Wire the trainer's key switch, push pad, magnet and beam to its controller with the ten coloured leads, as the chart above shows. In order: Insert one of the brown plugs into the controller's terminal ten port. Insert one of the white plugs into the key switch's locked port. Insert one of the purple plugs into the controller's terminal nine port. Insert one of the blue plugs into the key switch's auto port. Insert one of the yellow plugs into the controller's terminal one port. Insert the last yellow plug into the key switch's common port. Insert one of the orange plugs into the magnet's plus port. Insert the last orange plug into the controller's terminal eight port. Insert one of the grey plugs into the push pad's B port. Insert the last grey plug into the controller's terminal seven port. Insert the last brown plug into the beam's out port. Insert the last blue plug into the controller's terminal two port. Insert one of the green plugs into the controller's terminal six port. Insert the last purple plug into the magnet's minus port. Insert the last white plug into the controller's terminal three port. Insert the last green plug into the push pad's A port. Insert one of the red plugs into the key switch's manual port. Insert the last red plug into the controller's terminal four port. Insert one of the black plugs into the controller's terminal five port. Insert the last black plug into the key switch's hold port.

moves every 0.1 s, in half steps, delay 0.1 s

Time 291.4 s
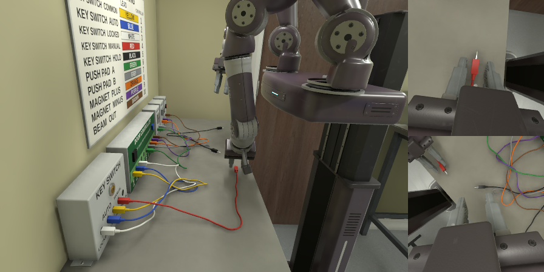C521 R515542481481593467413500550031e542422493 L529598439505582558600500492030e523483406

L502510498500498500486
L502506500
L500504500
L500504500
L502504498
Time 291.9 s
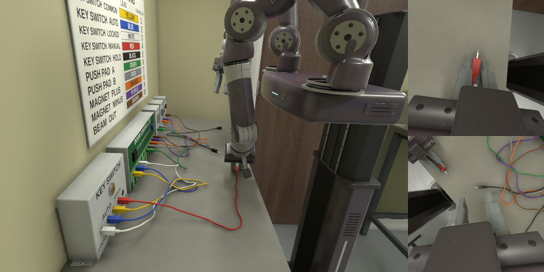C521 R515542481481593467413500550031e542422493 L529601439505582558600500493016e522486406

L502504498
hold
hold
L502500500500500500484
hold
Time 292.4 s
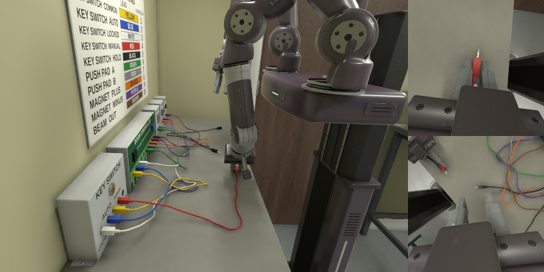C521 R515542481481593467413500550031e542422494 L529602438504582558600500493016e522486406

hold
hold
hold
hold
L496468500500496500500
L484434499500488500500
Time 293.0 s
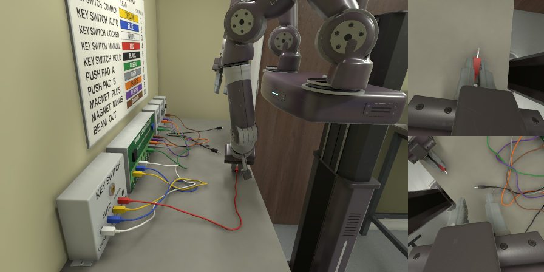C521 R515542481481593467413500550031e542422493 L529600438504582558600500494011e523484406

L460414499500468500500
L438414499500448500500
L419428496500434500500
L411444493500428502500
L409458491498426502500
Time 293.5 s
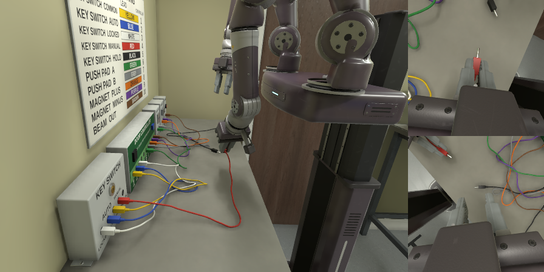C521 R515542481481593467413500550031e542422494 L515581438481582554594500534011e527467405

L409468491498426502500
L409476489498424502500
L411482487498424502500
L413488484498424502500
L410492483498424502500
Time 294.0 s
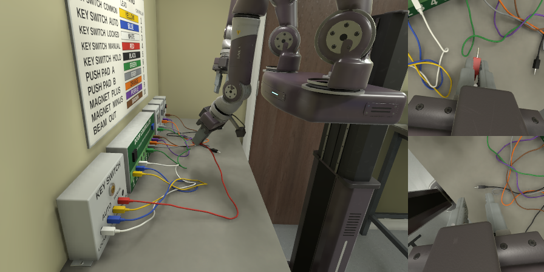C521 R515542481481593467413500550031e542422493 L491575435451582531553500585011e532460409

L402498483498428502500
L395504486498436502500
L407508491498456500500
L427508493500476500500
L458504497500490502500
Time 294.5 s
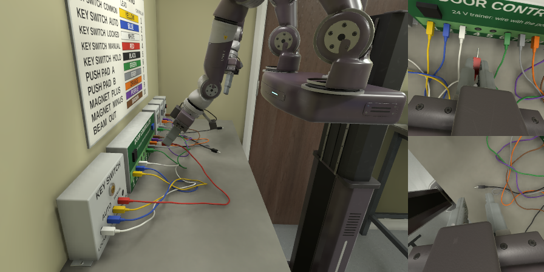C521 R515542481481593467413500550031e542422493 L466576433443582502504500600011e523464417

L486500497500496502500
hold
hold
hold
hold
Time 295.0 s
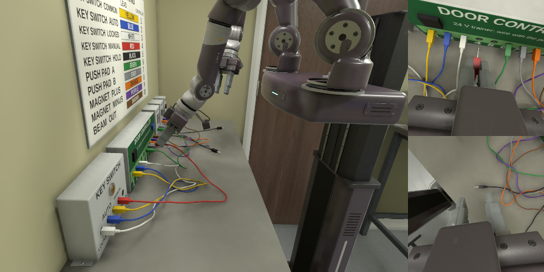C521 R515542481481593467413500550031e542422493 L463576432442581500501500600011e520466418

hold
L500498496
hold
hold
hold
L500522500
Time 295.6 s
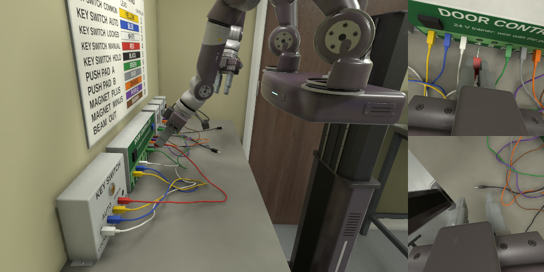C521 R515542481481593467413500550031e542422493 L462576432442581500501500600011e520466418

L496544502
L490554503500498500500
L486550503
L480538501
L476522500
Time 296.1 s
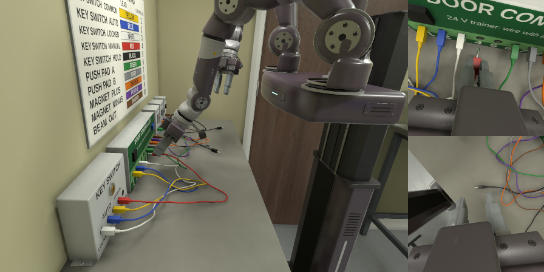C521 R515542481481593467413500550031e542422493 L459588433442582499500501600011e516478420

L478512500502500500500
L482506499
L482500497
L484498497
L486496499
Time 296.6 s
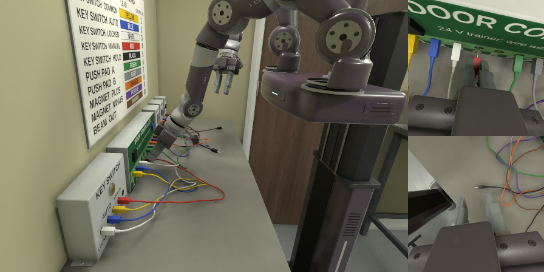C521 R515542481481593467413500550031e542422493 L454590433443582500500500600011e513481419

hold
hold
hold
L490498499
L484498497
L484498497
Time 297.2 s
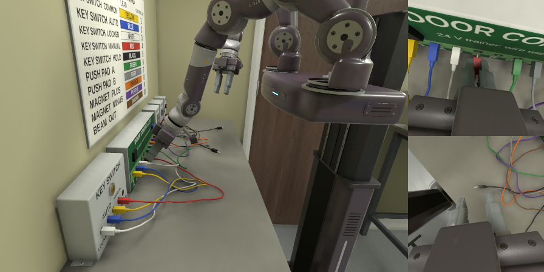C521 R515542481481593467413500550031e542422494 L453590433443582500500500600011e512481419

L486498497
L484498497
L480498498
L478498498
L480498498
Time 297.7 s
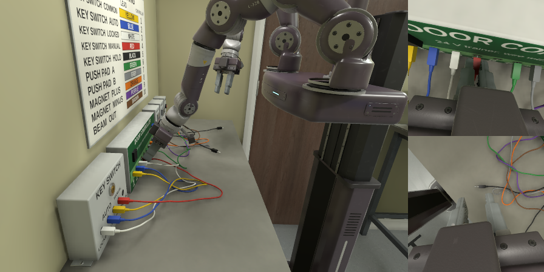C521 R516542481481592467413500550031e542422494 L450590433443582500500500600011e511481418

L480498498
L478498498
L476498498
L474498498
hold
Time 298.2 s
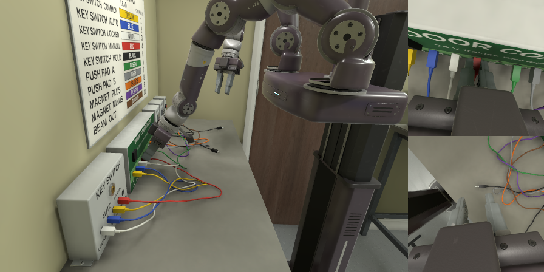C521 R516542481481592467413500550031e542422494 L450590433444583500500500600011e510482418

hold
L486498497
L494498498500498506510
L498498498
hold
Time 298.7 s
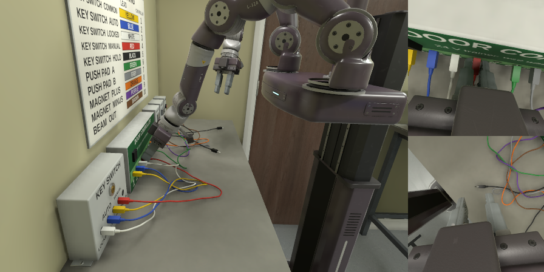C521 R515542481481593467413500550031e542422493 L450590433443582500500500600021e511481418

hold
hold
hold
hold
hold
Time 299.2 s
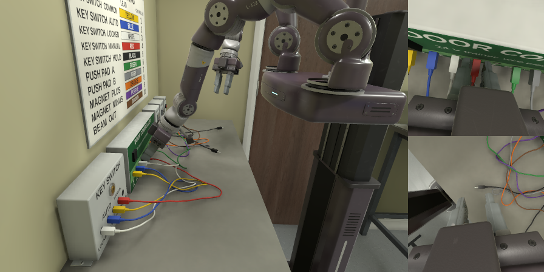C521 R515542481481593467413500550031e542422493 L450590433442582500499500600021e511482418

hold
hold
hold
L504498498
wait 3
R498524496498482502500 L516480499
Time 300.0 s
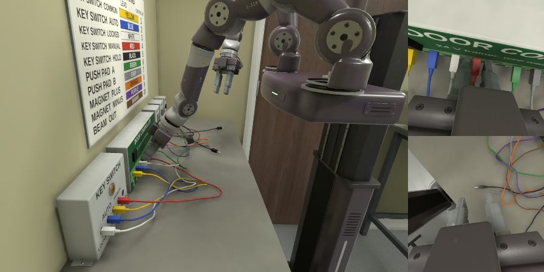C521 R515542481481593467413500550031e542422493 L450590433442582500499500600021e511482419

R494550494494464504500 L532462498
R490572495488450505500 L550446494498504500500
R488584497486442505500 L567440487498510500503
R488594497484436503500 L580438470500522500500
R488594495486434503500e416610528 L585444452502534498504e532460470
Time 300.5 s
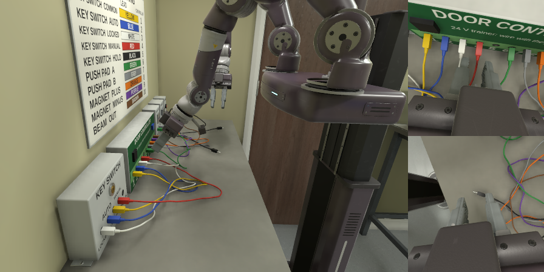C521 R512559480495589454401501512031e525436502 L462578431442581503505500600024e518470417

R490594495486434501500 L583456432502546498500
R490590497488436499500 L578468418502556498500
R492578501490446499500 L576476410502562498500
R494562502492458499500 L576478412502564498500
R496536502496476498500 L580476414502564498500
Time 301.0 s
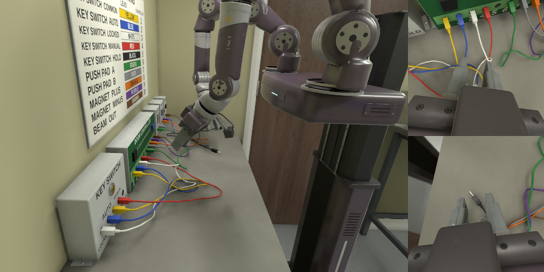C521 R509582480524582449409500458031e505465506 L482569411449581528549501587028e525455396

R500512500e490514495 L580476414502562498503e524478386
Re500500500 L574478418502558498500
L567480427500552498500
L539488455500532498500
L515498483
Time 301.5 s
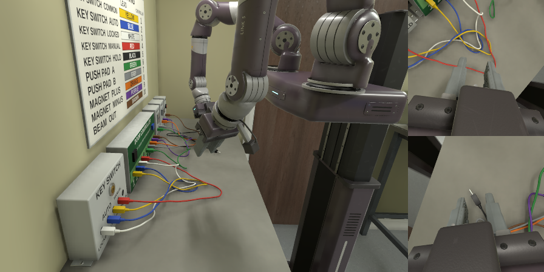C521 R509585480528582450412500452031e502470506 L500563390470582550586500551031e528449366

hold
hold
hold
hold
hold
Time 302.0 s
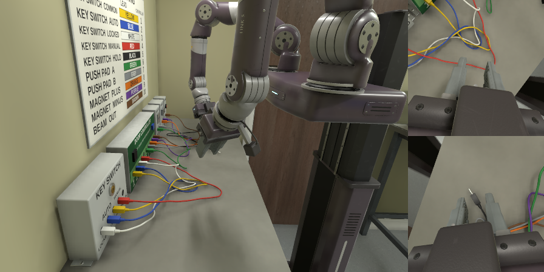C521 R508585480528582450412500452031e502470506 L500564390471582550586500550031e528449365

hold
hold
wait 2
R502500502
L502498502
hold
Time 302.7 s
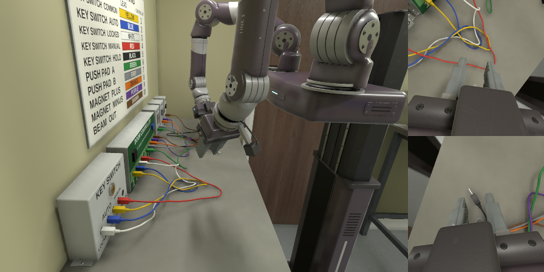C521 R508585480528582450412500452031e502470506 L500564390471582550586500550031e528449365

hold
hold
R511524491500486502495
R519548487500472502493
R519558487500474500500
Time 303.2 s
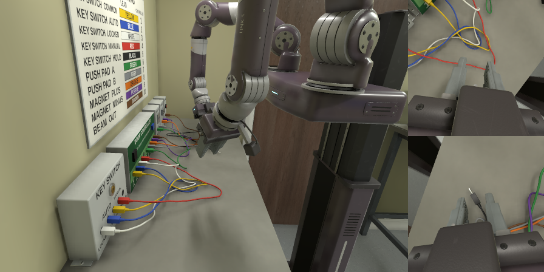C521 R510589479531582451416500446024e500475503 L500564390471582549586500550031e528449366

R511552491500484500500
R508538495500492502500
R504524500
R502514502
R502512502500500500492
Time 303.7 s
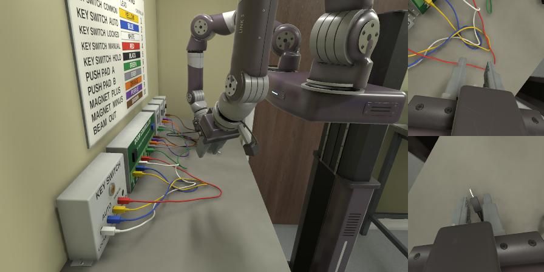C521 R511600478536582455422500437024e498485501 L500564390471582550586500550031e528449366

R500508500
R500506500
R502504500
R502504500
R502502500
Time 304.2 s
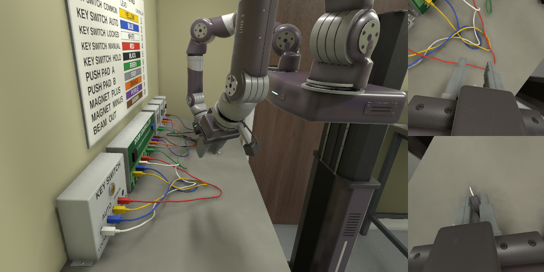C521 R511602478536582455422500437016e498486501 L500564390471582550586500550031e528449366

R502502500
R502502500500502502484
hold
hold
hold
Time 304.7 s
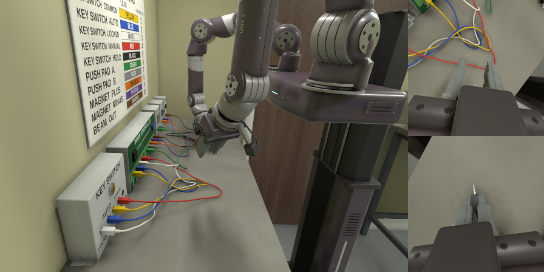C521 R511602478535582455422499438011e498487502 L500564390471582550586500550031e528449366

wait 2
R508484477502506500500
R515466453502514500500
R517462433500522500500
R516466421498530500500
R508468415498544498500
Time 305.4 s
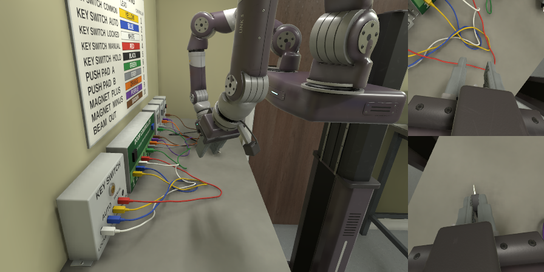C521 R513596467529583452415500448011e499480493 L500564390471582550586500550031e528449366

R494466418500556500500
R479464427500566500500
R469464438498570500500
R462466449498572502500
R457468459500572502500
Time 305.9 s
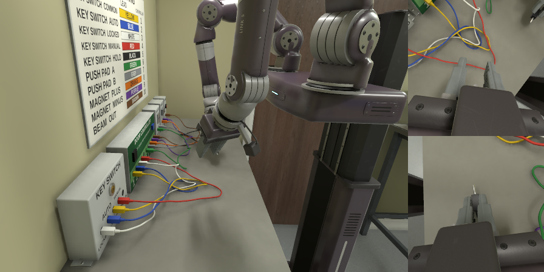C521 R509588448501582443400501499011e505471479 L500564390471582550586500550031e528449366

R451468468500574502500
R448470474500572502500
R445472482500572502500
R443474488500572502500
R439476495500572502500
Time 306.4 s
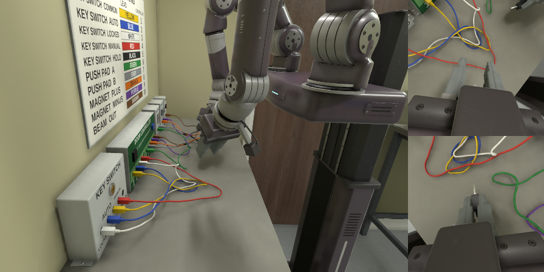C521 R497581441469582452416500555011e511465467 L500564390471582550586500550031e528449366

R438476499500572504500
R432476503500574504500
R430478505502572504500
R422480506502568502500
R416486504500560502500
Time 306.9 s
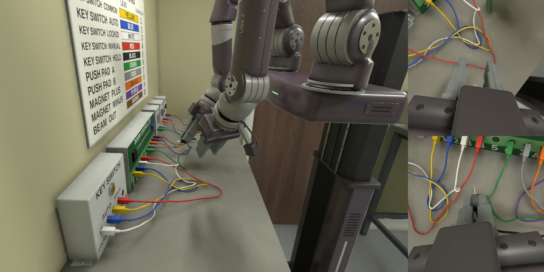C521 R481575440445581481467500594011e517460453 L500564390471582550586500550031e528449366

R420492502500544502500
R434498501500526502500
R460500501500512502500
R486498501
hold
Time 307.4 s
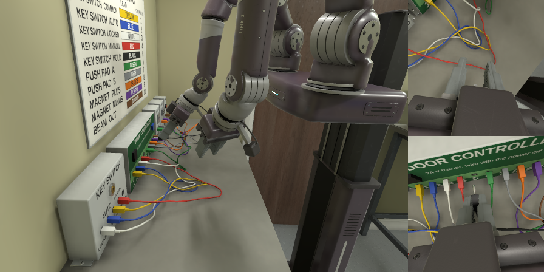C521 R463574441442581500500500600011e514461449 L500564390471582550586500550031e528449366

hold
hold
hold
R496524500
R492548501
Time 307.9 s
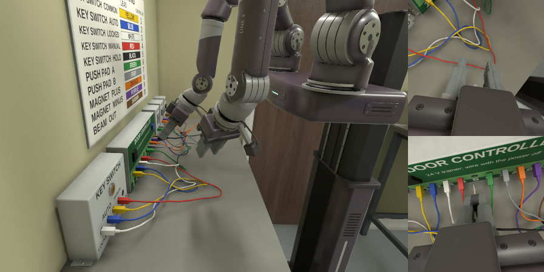C521 R462574441441581500500500600011e513463449 L500564390471582550586500550031e528449366

R488560501
R484556501
R478544502
R474528502
R476514502
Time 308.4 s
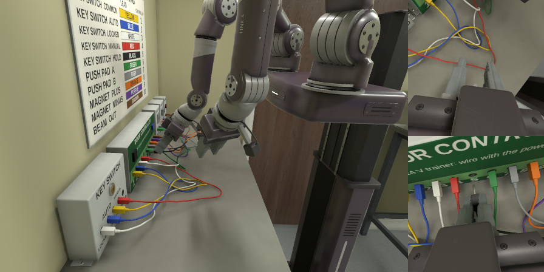C521 R457588440441581501500499600011e508476448 L500564390471582550586500550031e528449366

R480506499
R482500499
R484498501
R490498501
R494498500498500502500
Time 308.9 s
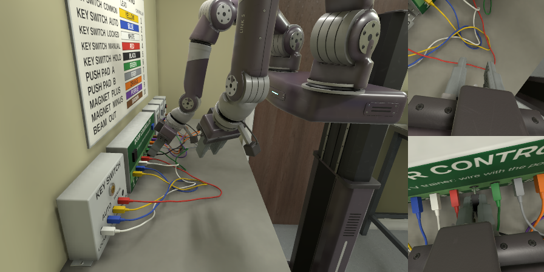C521 R453590441442581501500499600011e507478449 L500564390471582550586500550031e528449366

hold
hold
R494498500
R490496501
R484496499
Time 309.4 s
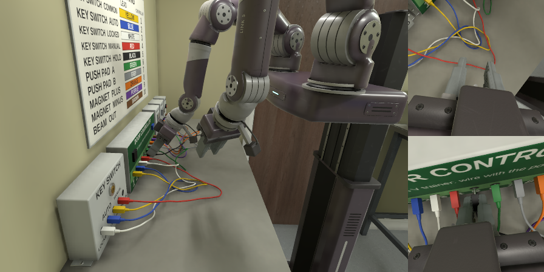C521 R452590441442581500500500600011e506478450 L500564390471582550586500550031e528449366

R484496499
R484496499
R482496499
R480498499
R476498500
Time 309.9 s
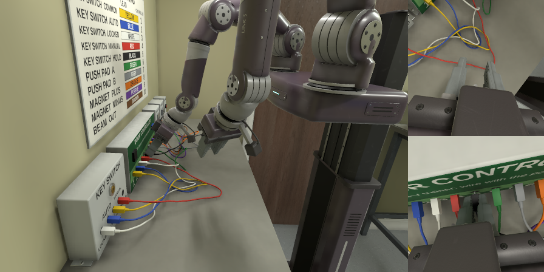C521 R451590441443582500500500600011e506478450 L501563390471582550586500550031e528449366

R476498500
R474498500
R478496500
R476496500
R474496500
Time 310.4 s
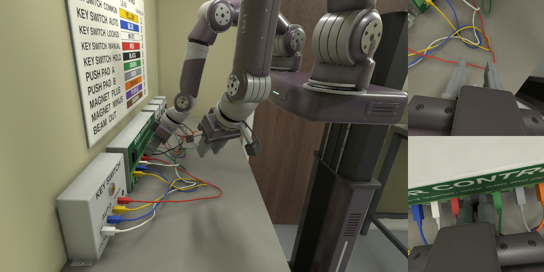C521 R450590441443582500500500600011e505479450 L501563390471582550586500550031e528449366

hold
L494502500500500500500
hold
L496500502
R476496500
R484496499
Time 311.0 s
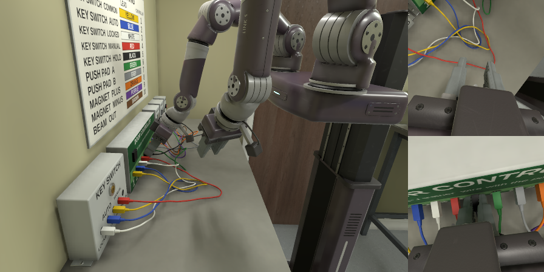C521 R450590441443582500500500600011e505479451 L501563389471582550586500550031e528449366

R494496498498500506510
R496496498
R498498500
hold
hold
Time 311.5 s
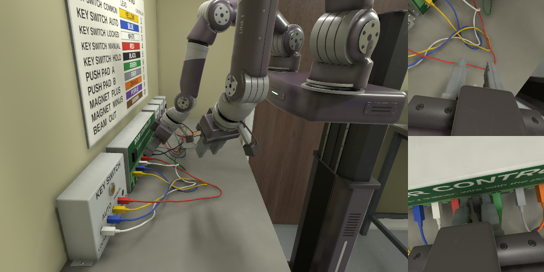C521 R449590441442581500500500600021e506479450 L500564390471582550586500550031e528449366

hold
hold
R512480499
R528462502500502500500
R557444510500504500500
R574434523500508498504 L504498502
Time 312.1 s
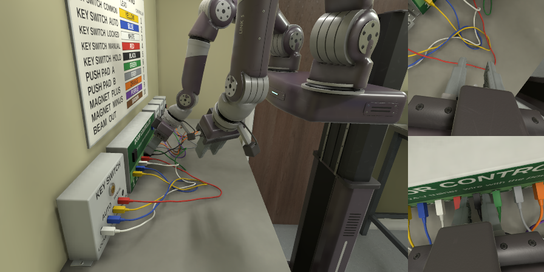C521 R451586440441581500500500600021e507474450 L500564389471582550586500550031e528449366

R582436554500522496500
R581448586502536494504
R570464611499546492500
R559476624499552490500
R558482632499556488500
